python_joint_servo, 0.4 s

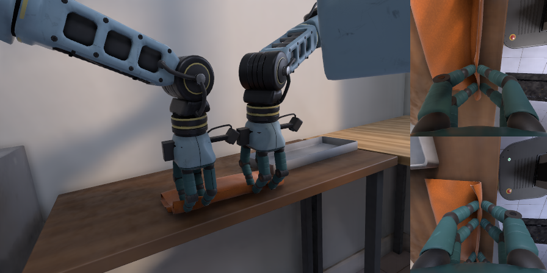R joints 89 11 -113 116 -109 73 118, 322 12 25, 13 -2 -99, -98 15 -14, 0, tips 18 -4 132, 19 11 132, -19 9 132, -19 -7 132. L joints 95 50 -123 133 -117 65 -100, 346 154 24, 14 -2 -99, -98 16 -14, 0, tips 18 4 129, 19 -12 130, -19 -7 129, -19 9 129. Torso joints 641. Base. Camera -17 326 216, 85 -49 -18, -51 -85 -11
right.servo_j([1.555, 0.195, -1.967, 2.017, -1.896, 1.282, 2.058])
right.gripper.move(0.000)
right.move_thumb(0.018, -0.004, 0.132)
right.move_index(0.019, 0.011, 0.132)
right.move_middle(-0.019, 0.009, 0.132)
right.move_ring(-0.019, -0.007, 0.132)
left.servo_j([1.662, 0.869, -2.145, 2.316, -2.035, 1.141, -1.744])
left.gripper.move(0.000)
left.move_thumb(0.018, 0.004, 0.129)
left.move_index(0.019, -0.012, 0.130)
left.move_middle(-0.019, -0.007, 0.129)
left.move_ring(-0.019, 0.009, 0.129)
torso.move(0.641)
base.move(0.000, 0.000, 0.000)

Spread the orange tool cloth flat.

right.servo_j([1.517, 0.245, -1.928, 1.940, -1.754, 1.243, 1.890])
right.gripper.move(0.013)
right.move_thumb(0.018, -0.016, 0.131)
right.move_index(0.019, 0.016, 0.131)
right.move_middle(-0.019, 0.016, 0.131)
right.move_ring(-0.019, -0.016, 0.131)
left.servo_j([1.657, 0.820, -2.112, 2.194, -1.809, 1.155, -1.893])
left.gripper.move(0.014)
left.move_thumb(0.018, 0.016, 0.131)
left.move_index(0.019, -0.016, 0.131)
left.move_middle(-0.019, -0.016, 0.131)
left.move_ring(-0.019, 0.016, 0.131)
base.move(0.000, 0.000, -0.001)
